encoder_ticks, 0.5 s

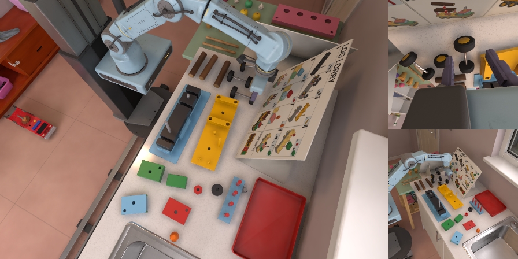R joints 0 46 -1 62 -24 86 -26, 698 -11 84, 0 0 -100, 0 -100 0, 55. Torso joints 484. Base. Camera 707 -508 769, -21 32 -92, 91 42 -6
2053,2571,2035,2752,1771,3026,1749,55,484,0,0,2048

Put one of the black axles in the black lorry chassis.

2054,2582,2036,2748,1775,3015,1753,55,484,0,0,2048
